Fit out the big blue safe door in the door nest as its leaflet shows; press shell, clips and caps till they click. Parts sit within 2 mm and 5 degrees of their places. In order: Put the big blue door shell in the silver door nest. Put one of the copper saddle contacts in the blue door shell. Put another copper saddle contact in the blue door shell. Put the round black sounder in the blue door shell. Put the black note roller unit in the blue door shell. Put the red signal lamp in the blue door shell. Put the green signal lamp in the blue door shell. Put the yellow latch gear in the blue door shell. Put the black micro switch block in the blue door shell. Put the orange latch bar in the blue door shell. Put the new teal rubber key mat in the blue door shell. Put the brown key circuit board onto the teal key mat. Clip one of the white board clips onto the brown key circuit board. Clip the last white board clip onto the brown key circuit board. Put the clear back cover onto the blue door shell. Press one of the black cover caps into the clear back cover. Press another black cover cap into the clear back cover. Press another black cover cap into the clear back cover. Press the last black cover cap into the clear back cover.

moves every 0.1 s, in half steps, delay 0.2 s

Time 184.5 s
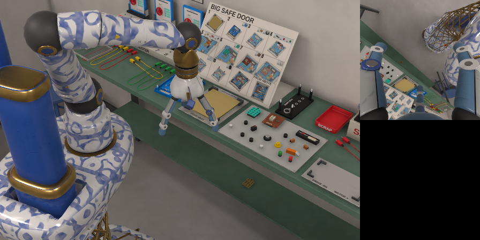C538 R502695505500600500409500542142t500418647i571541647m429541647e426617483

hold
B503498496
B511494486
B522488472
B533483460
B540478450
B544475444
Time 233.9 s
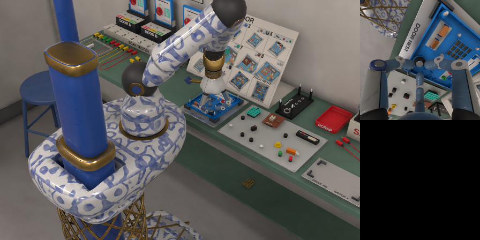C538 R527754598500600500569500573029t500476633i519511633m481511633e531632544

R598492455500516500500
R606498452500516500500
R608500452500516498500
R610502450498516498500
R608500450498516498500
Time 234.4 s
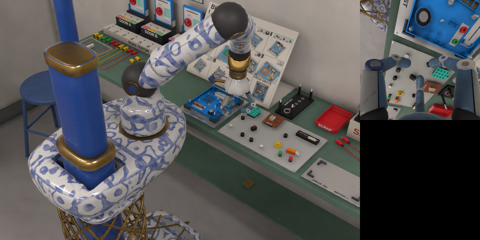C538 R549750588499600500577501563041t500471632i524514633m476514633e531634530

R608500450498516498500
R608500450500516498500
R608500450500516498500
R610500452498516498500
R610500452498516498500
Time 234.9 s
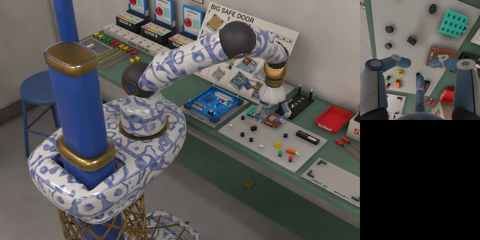C538 R577750575499600501586501552041t500471632i524514633m475514633e535643521

R608502454498516498500
R608504452498516498500
R593516458498516496500
R570532472498516496500
R542536485498514496500
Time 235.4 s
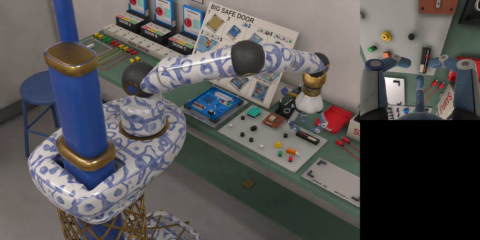C538 R605751562498600501592501539041t500471632i524514633m475514633e542656520

R519532496498512498500
R504520500
hold
R500502502500500498500
hold
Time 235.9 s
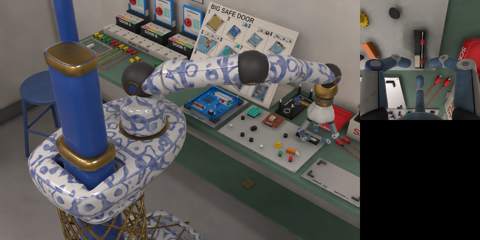C538 R612758559499600500596501529041t500471632i524514633m475514633e546666523

Rt500501500i499500500m501500500
R500506500t500506500i495497500m505497500
R500514500
R500518500m505497500
R500514500t500503500i495497500m505497500
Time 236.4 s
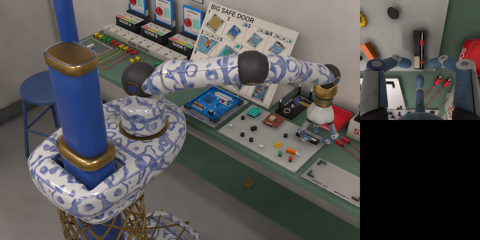C538 R612759559500600500596500529035t500475632i522513633m478513633e546666523

R500508500i495497500m505497500
Rt500503500m505497500
Rt500503500i495497500m505497500
Rt500500499i498499498m502499498
Rt500502498i495497496m504498496
Rt500503497i494496495m505497495
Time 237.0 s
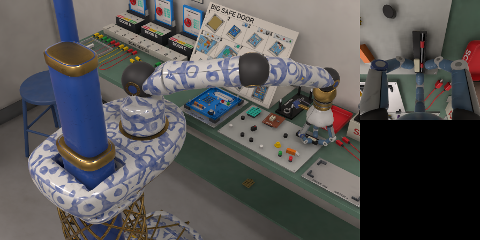C538 R612761559500600500596500529023t500479633i517510634m484509634e547667523

Rm504498497
Ri496496497m503498499
hold
Rt500504498
hold
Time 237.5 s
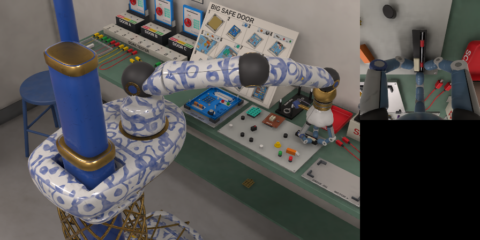C538 R612762559500600500596500529022t500478632i516510632m486508631e547667523

R500494500
R500486500i496495497m502499500
R500470500
R500450500
R482440516
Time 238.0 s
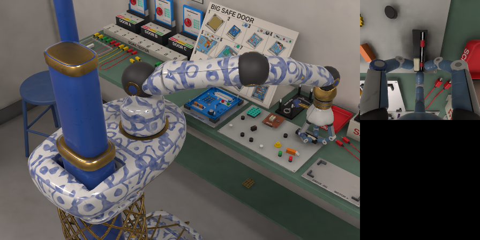C538 R612760559500600500596500529021t500478632i516510632m486507632e547667523

R455442541e479440506
R431460560t500503498i498495497m499501500e477436511
R417480573i497495497
R410496578t500504498i497494497m500500499
R410500580t500505497i496495496m503498497
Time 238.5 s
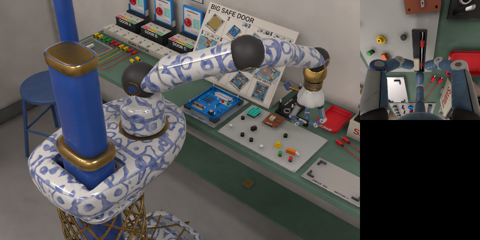C538 R602747568501600500596499529021t500478632i516510632m486508632e542654524

R410500582i496495497
R408500582i496494497m502499499
R408500580
R410498580
R410498580502500502500
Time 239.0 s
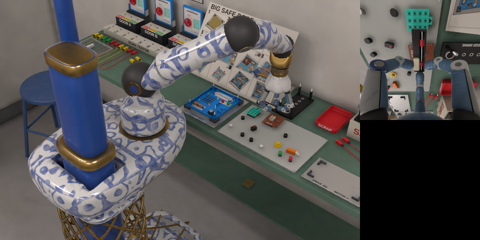C538 R579747589501600499596500529021t500478632i516509633m487508631e539644531

R410500580
R410502580e491482561
R410504580
R421512569
R442526552
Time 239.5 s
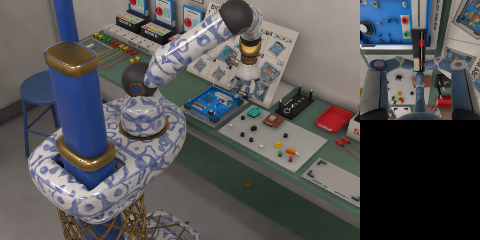C538 R555747610500600500596500529021t500478632i516509633m487508631e536638545

R462532532
R482530516
R496520504e512518501
hold
Rt500504498i497495497m500499500
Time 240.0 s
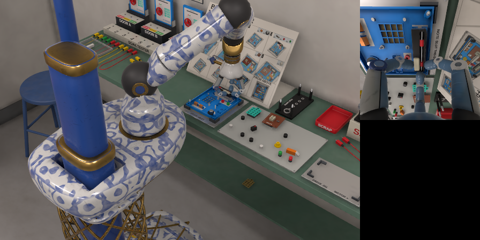C538 R544754620500600499596500529021t500478632i516509633m487508631e537640557

Rt500503498i497496497m499499500
Ri498497498m498500501
R500502500t500502498
R500504500t500502499m500501500
R500506502
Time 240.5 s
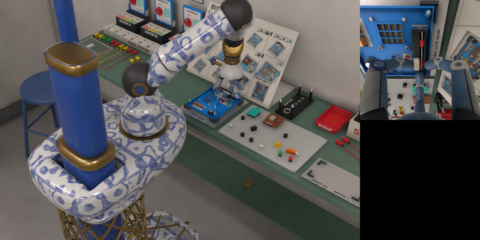C538 R544755620500600500596500529022t500478632i516510633m486507631e538642557

R500508500
R500508500
R500508500e508510497
R500506500e511514491
R502506498e511516489
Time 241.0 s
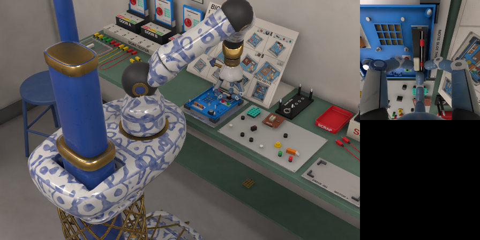C538 R544757620500600500596500529022t500478632i516509633m486508631e538643557

R502506496e507512491
R500506498
R500506500500498500500
Rt500503498i497496498m501500500
Rm502500500
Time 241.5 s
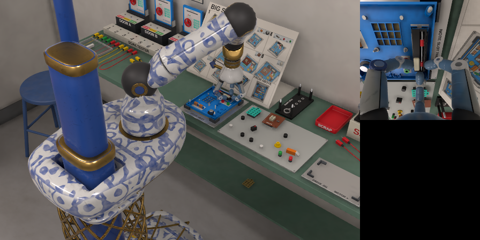C538 R545758619500600500596500529022t500478632i516509632m486507631e540646556

Rt500504498i496496498
Rm503499499
R500502500t500502499i498498499m501500499
R500500500t500499500i500500501m499500500
Ri501501500m499501500
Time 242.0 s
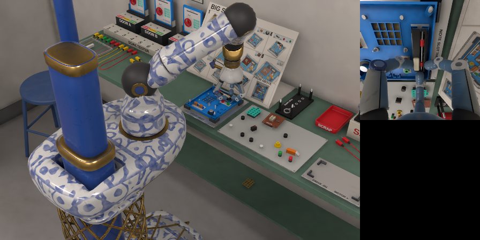C538 R545758619500600500595500530021t500478632i516509632m487507631e540646556

Rt500498500i502501500m498501500
R500496500t500497500i503502500m497502500
R500490500t500497500i504502500m497502500
R505478493500504500500t500499500
R510464481500508500500i502501500m496503501
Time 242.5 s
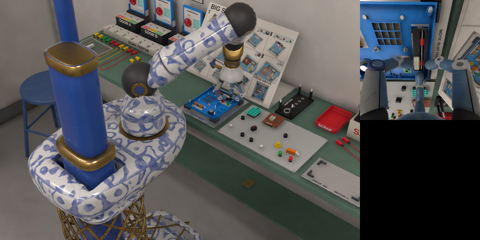C538 R545757620500600500595500530027t500475632i519511632m484508631e540645555

R521462456500514500500
R537476428500518500500m497503501
R547488407500520500500m498502501
R552496399500522500500
R552498397500522500500t500501500
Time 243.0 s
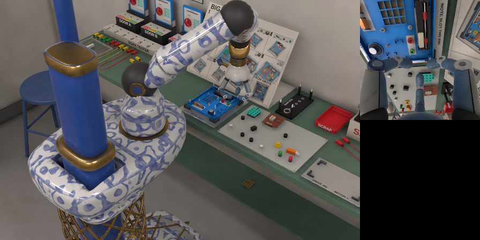C538 R550751608500600500598500519032t500475632i521512632m480511631e537640546

R552500395498522502500m499500501
R552500395498522502500
R552500397498522500500
R552500397500522498500
R552500397500522500500
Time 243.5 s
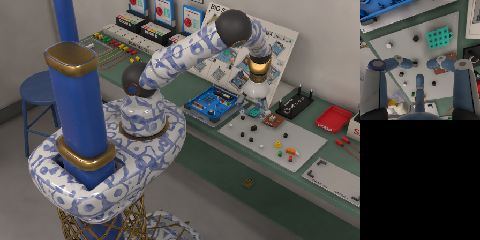C538 R565750579500600500600500498032t500476632i521512632m479512633e532638524

R552500397498520500500
R552500397498520500500
R552502397498522500500
R552502397498522500500
R547510409498522498500
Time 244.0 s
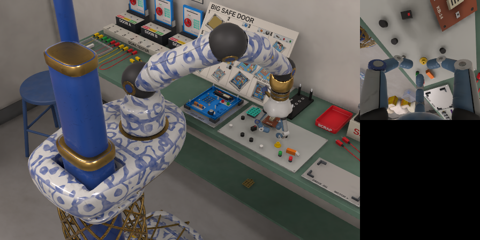C538 R577750555499600501598501481032t500476632i521512632m479512633e528640512

R535522426498522498500
R523528454498518498500
R510528479500514500500
R503518494500508500500
R500508500
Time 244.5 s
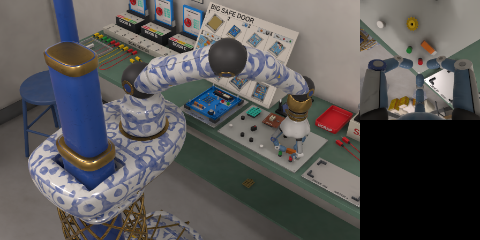C538 R587755536500600500593500463032t500476632i521512632m479512633e528646504

hold
hold
R500500500m501500500
R500508500t500505501i496498501m505498500
R500516502e507512495
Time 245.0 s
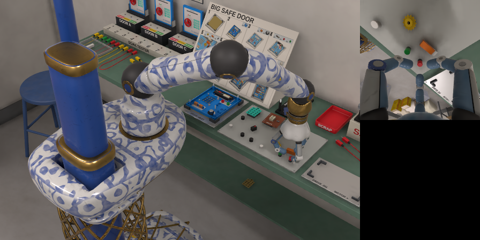C538 R587757536500600500592500461032t500476632i521512632m479512633e529647504

R500516502t500505500m504497500e505516491
R500510500t500504500i495497500m504497500e503514490
R500504500t500504500i495497500m504497500e501508494
Ri495497500m505498500e500504498
Rt500504500i495497500m505498500
